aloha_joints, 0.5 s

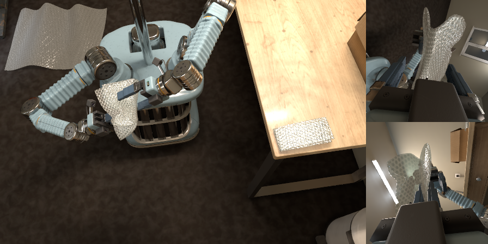R joints 64 80 106 121 24 30 -2, 432 -87 898, 1 86 51, 0 51 -86, 9. L joints -11 6 18 94 37 64 17, 406 -49 930, 0 -87 -50, 0 -50 87, 94. Torso joints 241. Camera 950 89 1930, -40 2 -91, 14 99 -4
[-0.196, 0.098, 0.309, 1.648, 0.643, 1.115, 0.291, 0.99, 1.114, 1.389, 1.843, 2.104, 0.423, 0.526, -0.039, 0.09, 0.241]

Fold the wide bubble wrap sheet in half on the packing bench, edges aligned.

[-0.191, -0.210, 0.323, 1.855, 0.630, 0.992, 0.384, 0.99, 1.114, 1.390, 1.843, 2.104, 0.423, 0.525, -0.039, 0.06, 0.241]
